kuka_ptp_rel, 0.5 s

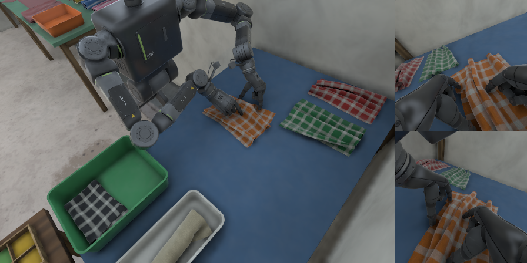R joints 56 15 -86 115 15 -83 103, 372 101 13, 0 37 -93, 100 0 0, 68, tips 15 -11 123, 15 102 125, 7 44 74, -10 40 66, -22 39 60. L joints 38 59 -57 124 34 -57 70, 426 179 14, 0 -31 -95, -100 0 0, 65, tips 15 11 124, 15 -95 126, 6 -43 74, -10 -40 66, -21 -39 60. Torso joints 271. Base. Camera 778 -454 740, -48 39 -79, 74 66 -12

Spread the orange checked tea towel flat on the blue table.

R: GRIP(64.1)
R: SET_thumb({thumb_x 0.7, thumb_y 0.7, thumb_z -1.1})
R: SET_index({index_x 0.2, index_y -4.3, index_z 1.0})
L: GRIP(65.1)
